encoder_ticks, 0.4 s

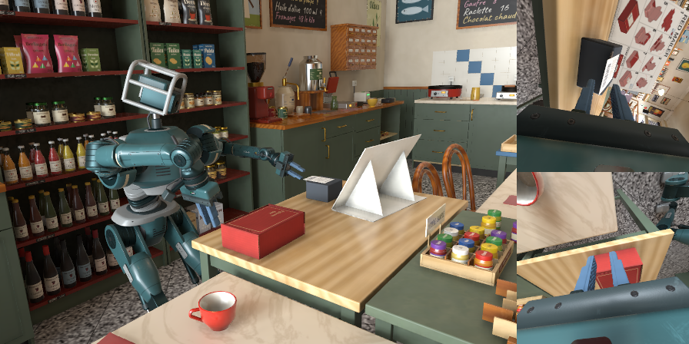R joints 110 34 -110 54 -55 88 -72, 597 -247 151, 1 31 -95, -100 0 -1, 24. L joints 109 131 -115 127 -100 19 -97, 370 498 89, 94 -2 -34, 34 -1 94, 28. Torso joints 262. Base. Camera 1383 -933 544, -64 73 -24, 75 65 -4
3303,2430,801,2659,1425,3044,1227,24,3293,3537,738,3491,910,2267,949,28,262,0,0,2048

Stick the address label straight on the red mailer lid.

3303,2430,801,2659,1425,3044,1227,24,3341,3482,691,3460,810,2268,1047,28,262,0,0,2048
